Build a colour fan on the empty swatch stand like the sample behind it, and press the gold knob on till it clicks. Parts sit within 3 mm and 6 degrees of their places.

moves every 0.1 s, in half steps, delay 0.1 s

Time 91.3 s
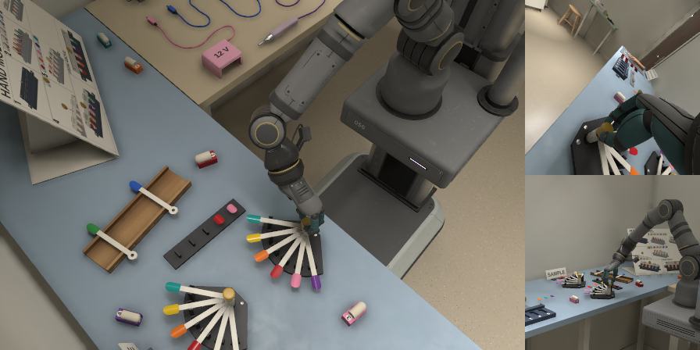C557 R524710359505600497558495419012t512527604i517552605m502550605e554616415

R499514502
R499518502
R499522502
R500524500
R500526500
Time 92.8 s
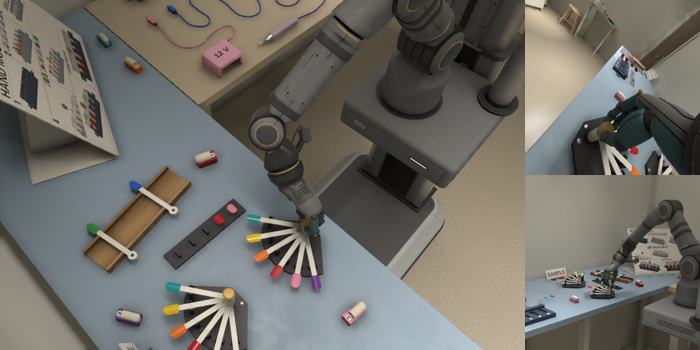C557 R524711359504600496558495419011t512527604i521551605m503551605e554616415

R502494501i495482492m501490496
R500494500t504527488
Ri502480491
hold
hold
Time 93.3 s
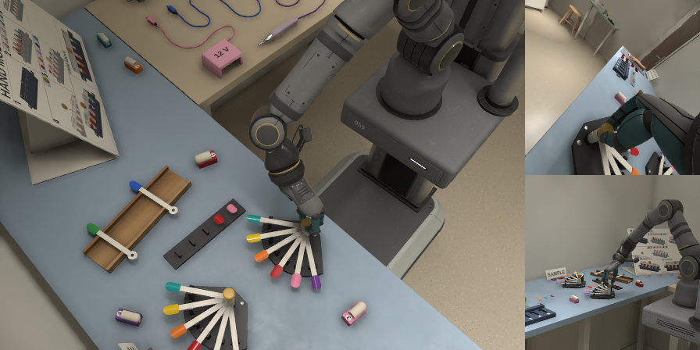C557 R524710359505600497558495419013t511526604i513552605m503551605e554616415

Rt502515496i502489497m500495498
R497496501t499500500i499500500m500501500
Rt500499500i499501500
Rt500499500i499501500m500502500
Rt500498499i499501499m500502499
Rt500498499i499502499m500502499
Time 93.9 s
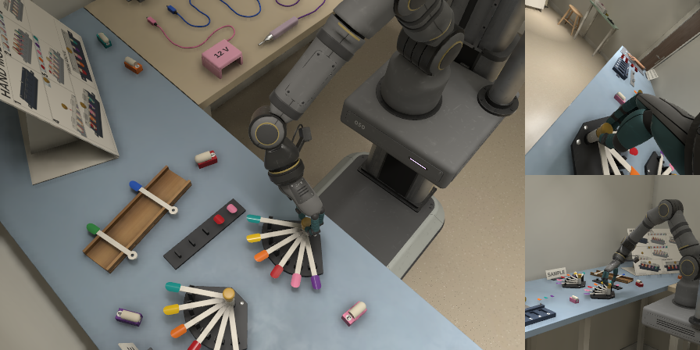C557 R524710359505600497558495419017t511524604i514555606m503553606e554616416

Rt500493500i500508499m500508500
Rt501494501i502508500
Ri502504500m501505500
Rt501499500i503500500
R500494500i503499500
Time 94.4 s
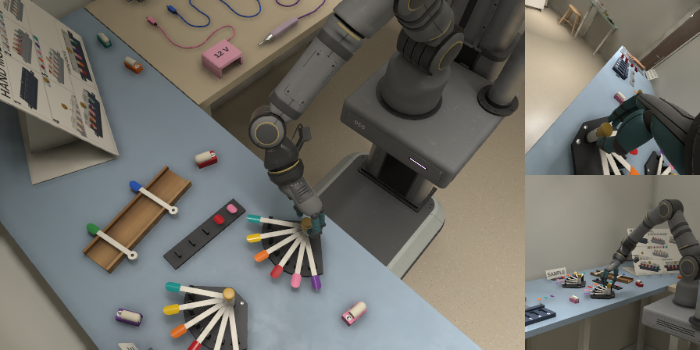C557 R524710360505600497558495419032t512517605i515562605m503561605e554616416

R500486500
R496468499
R491448497
R474428491
R447410481
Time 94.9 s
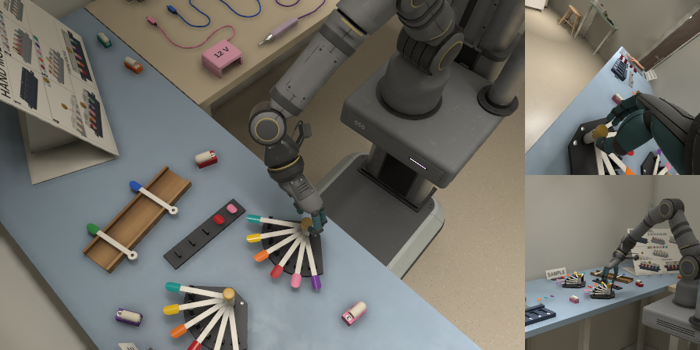C557 R524706359505600497558495419031t512518604i518561605m503561605e556615417

R428402475
R421406472
R432420476
R449442482
R467462490
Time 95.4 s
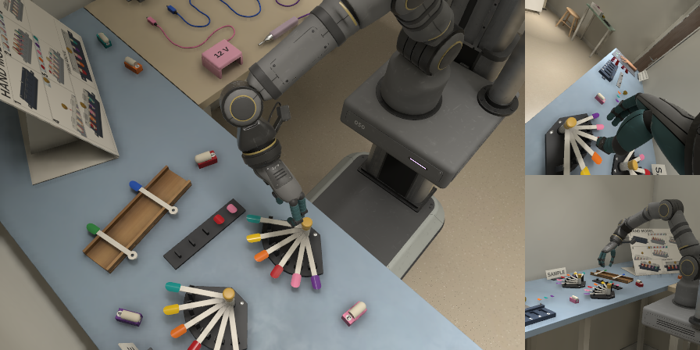C557 R512688355505600497558495419031t512518604i518561605m503561605e553616416

R482480496
hold
hold
hold
hold
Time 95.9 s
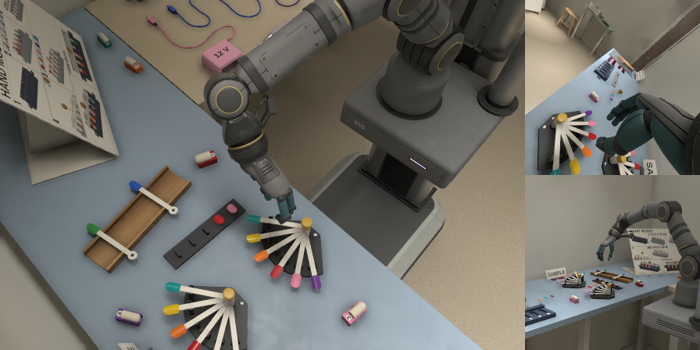C557 R508684353505600497558495419031t512518604i518561605m503561605e551618415

hold
hold
hold
hold
hold
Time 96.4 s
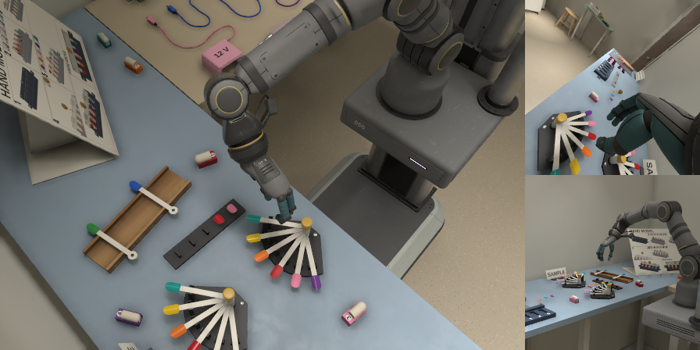C557 R508684353505600497558495419031t512518604i518561605m503561605e551618415

hold
hold
hold
hold
hold
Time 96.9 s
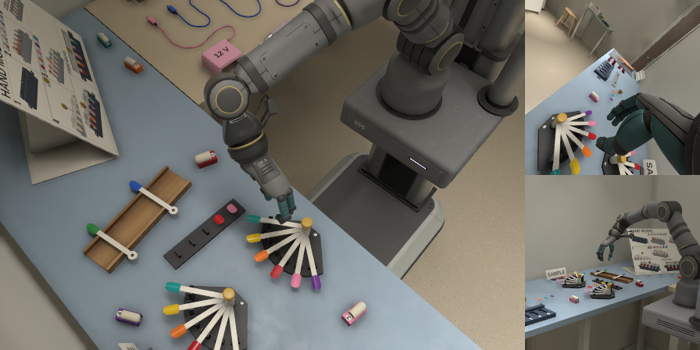C557 R508684353505600497558495419031t512518604i518561605m503561605e551618415

done
